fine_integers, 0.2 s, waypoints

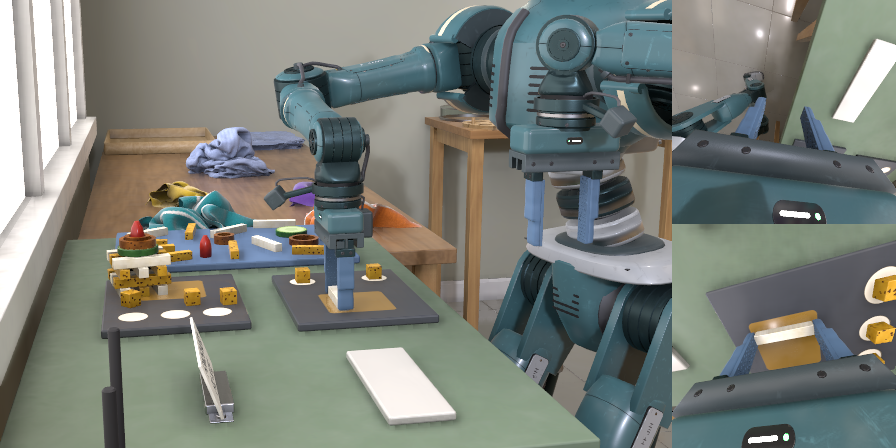R 433 12 28, -1 1 -100, -26 -96 -1, 77. L 309 316 157, 0 0 -100, 97 -25 0, 50. Base. Camera 999 1126 382, -44 -87 -20, -89 45 0
43309,1234,2771,-31025,4177,120,7703,30861,31606,15722,-24867,-19164,29,4992,0,0,0

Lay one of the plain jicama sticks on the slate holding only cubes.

43319,1236,2797,-30996,4174,247,9204,30882,31599,15731,-24868,-19162,29,4992,-14,16,0
